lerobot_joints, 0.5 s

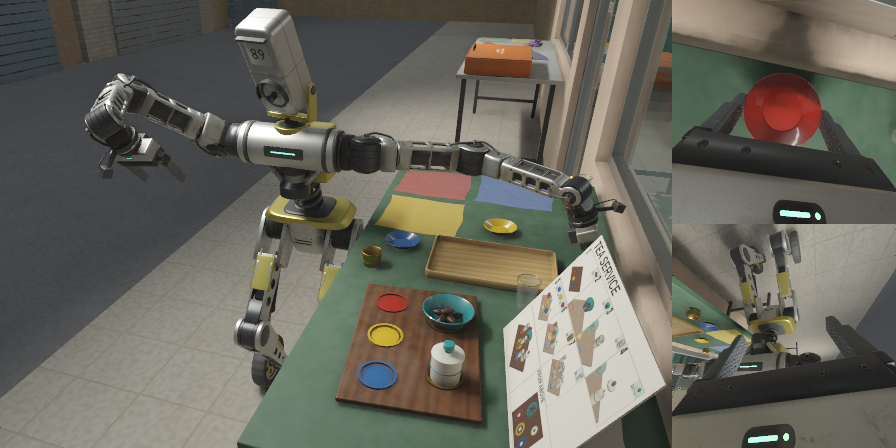R joints -46 142 52 82 153 -112 40, 369 -217 265, -57 17 -81, -10 -98 -14, 110. L joints 96 113 -98 51 -103 65 30, 79 855 47, 1 42 -91, 100 -3 0, 99. Torso joints 290. Base. Camera 1401 568 755, -85 -27 -45, -31 95 0
{"right_j1.pos": -45.6, "right_j2.pos": 142.4, "right_j3.pos": 52.2, "right_j4.pos": 81.5, "right_j5.pos": 153.1, "right_j6.pos": -112.0, "right_j7.pos": 40.4, "right_grip.pos": 100, "left_j1.pos": 96.5, "left_j2.pos": 112.5, "left_j3.pos": -97.5, "left_j4.pos": 51.2, "left_j5.pos": -103.2, "left_j6.pos": 65.0, "left_j7.pos": 30.1, "left_grip.pos": 90, "t1.pos": 290.4, "forward.pos": 0.0, "left.pos": 0.0, "turn_left.pos": 0.0}

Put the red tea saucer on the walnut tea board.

{"right_j1.pos": -45.8, "right_j2.pos": 142.2, "right_j3.pos": 52.1, "right_j4.pos": 81.9, "right_j5.pos": 152.9, "right_j6.pos": -111.6, "right_j7.pos": 40.3, "right_grip.pos": 100, "left_j1.pos": 93.3, "left_j2.pos": 122.0, "left_j3.pos": -85.3, "left_j4.pos": 73.2, "left_j5.pos": -108.6, "left_j6.pos": 76.1, "left_j7.pos": 36.2, "left_grip.pos": 87, "t1.pos": 293.5, "forward.pos": -0.1, "left.pos": 0.0, "turn_left.pos": 0.0}
